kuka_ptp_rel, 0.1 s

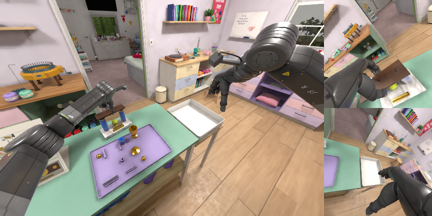R joints 97 50 -62 113 -106 100 -123, 457 -210 380, 0 0 -100, 100 0 0, 96, tips 15 -12 123, 21 106 124, 4 106 125, -13 107 122, -28 104 102. L joints 74 33 -63 63 34 -85 67, 657 342 165, 0 2 -100, -72 -69 -1, 46, tips 15 -13 124, 24 -74 125, 6 -74 125, -10 -42 56, -22 -41 51. Torso joints 335. Base. Head 0 37. Camera 88 1 620, 79 1 -61, 1 -100 0

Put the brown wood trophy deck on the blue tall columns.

L: PTP_REL {A1 -0.11, A2 0.01, A3 0.00, A4 -0.02, A5 -0.04, A6 0.11, A7 0.03}
L: GRIP(31.2)
